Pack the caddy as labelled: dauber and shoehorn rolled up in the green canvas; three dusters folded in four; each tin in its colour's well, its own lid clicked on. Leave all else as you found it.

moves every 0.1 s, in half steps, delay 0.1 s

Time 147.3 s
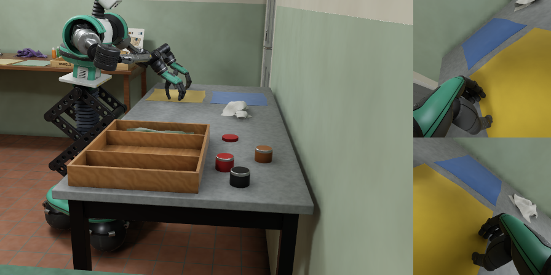C519 R464622756499600505600501493038t515521625i521573625m504573625r487574622l472576609e401563679 L467621816499600495400499507039t515480624i521426626m504426625r488426621l472425609e404593894

L500506500
R498504501
R498506501 L500504500
L500506500
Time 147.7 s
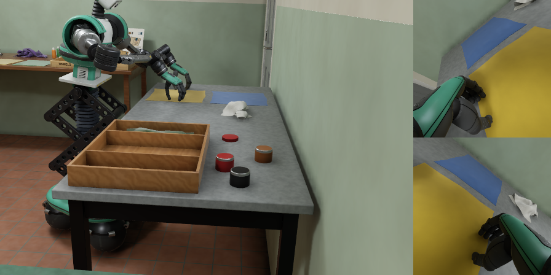C519 R464622756500600505600501493038t515521625i521573625m504573625r487574622l472576609e401564679 L467621816499600495400499507039t515480624i521426626m504426625r488426621l472425609e404593894

R499504498 L500506500
Rt500499500 Lm501500501
R500504500 L500506500500500503500
hold
Li501500500
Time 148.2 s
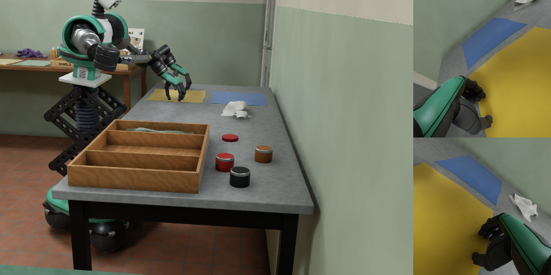C519 R464622756500600505600501493038t515521625i521573625m504573625r487574622l472576609e401564679 L468622816499600495400499507038t515480624i521427625m504427625r488426621l472425609e404593894

Rm500501501 Lm500499501
Lt500499501
Rt500505500i500496501m500496501r500495500l500495500 Lt500495501i500505500m500504501r500504500l500506500
Ri500496500 Lt500495500
Rt500505500i500495500m500495500r500495500l500495500 Lt500493499i500505500m500505500r500504500l500506500
Rt500505500i500494500m500495500r500495500l500495500 L498506501t500493499i500506500m499505500r500504500l500505500
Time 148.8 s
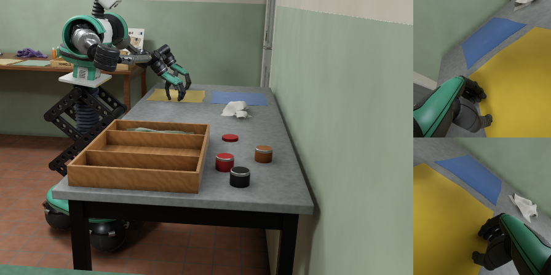C519 R464622756500600505600500493030t515525625i521569625m504569625r487570622l472571609e401564679 L468622816499600495400499507029t515476625i521432626m505432625r488430621l472430609e404594894

Rt500505500m500495500r500495500l500495500 L498504501t500495500m499504500r500504500l500505500
Rt500505500i500495500m500496500r500495500l500495500 Lt500497500i500506500m500504501r500504500l500505500
Rt500505500i500494500m500496501r500495500l500495500 L500504500t500497500i500506500m500504501r500504500l500505500
Rt500505500i500494500m500496501r500495500l501495500 Lt500496500i500506500m500504501r500504500l500505500
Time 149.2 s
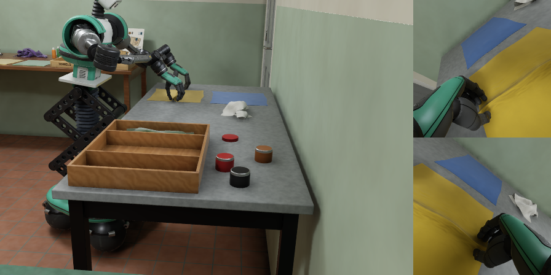C519 R464622756500600505600501493020t515529625i521564626m504564625r487564622l472566609e401564679 L467622816499600495400499507019t515472624i521437626m504437625r488434621l472436609e404593894

Rt500505500i500494500m500496501r500495500l501495500 L500506500t500496500i500506500m500505500r500504500l500505500
Rt500505500i500494500m500495500r500495500l500495500 Lt500496500i500506500m500505500r500504500l500505500
Rt500505500i500494500m500495500r500495500l500495500 Lt500495500i500506500m500504500r500504500l500505500
Rt500506500i500493500m500495500r500495500l500495500 Lt500495500i500506499m500504500r500504500l500505500
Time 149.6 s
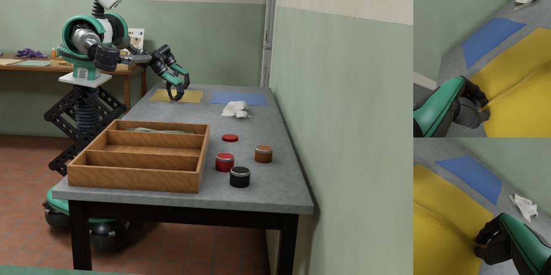C519 R464622756500600505600501493008t515534625i521556626m504558625r487558622l472559609e401564679 L468622816499600495400499507008t515467624i521445626m504444625r488439621l472442609e404594894

Rt500506499i500493499m500495500r500495500l500495500 Lt500495500i500506499m500504500r500504500l500505500
Rt500506499i500493498m500495500r500495500l500495500 L500504500t500495500i500506499m500504501r500504500l500505500
Rt500506499m500495500r500494500l500495500 Lt500494500m500504501r500504500l500505500
Rt500503499i499497499m500495500r500494500l500495500 L500506500t500498499m500505500r500504500
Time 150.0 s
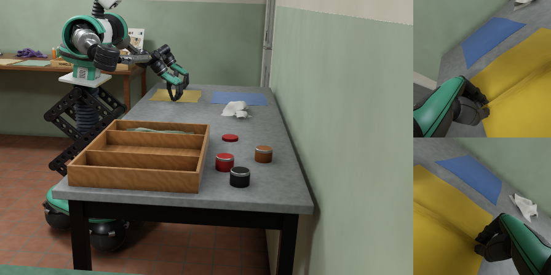C519 R464622756500600505600501493001t515537625i522552626m504552625r487552622l472553609e401564679 L467621816498600495400499507001t515464625i522448626m504448625r488444621l472448609e404594894

Rm500495500 Lt500495499i499504499m500501500r500506500
Rt500511497i499494498m500498499 L500506500t501482494i498510496m500503498r500507500
Rt502524491i499487495m500496497 Lt503470488i498516493m500506496
Rt504535484i498481491m501494495 Lt505463482i497519491m501508495
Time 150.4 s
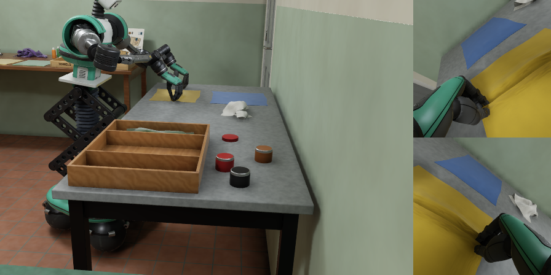C519 R464622756500600505600501493000t515537625i522552626m504551625r487547622l472549609e401564679 L467621816498600495400499507000t514463625i520450625m504451625r488452621l472451609e404594894

Rt504536482i497480491m501492495 Li499519491
Lt506465483
hold
hold
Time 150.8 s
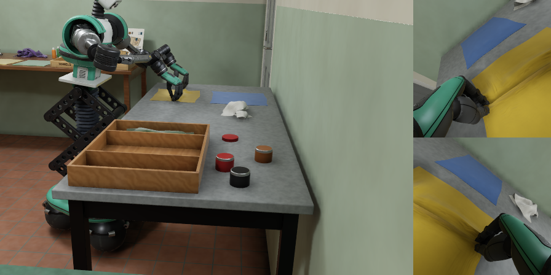C519 R464622756500600505600501493000t516539625i522551626m504551625r487547622l472549609e401564679 L467622816498600495400499507000t516462625i522450626m505451625r488453621l472451609e404594894

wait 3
R499506498
L500506500
hold
hold
R502504499
L501504502
hold
R499506498
hold
hold
R500494500 L500494500
R499482498 L500482500502500499500
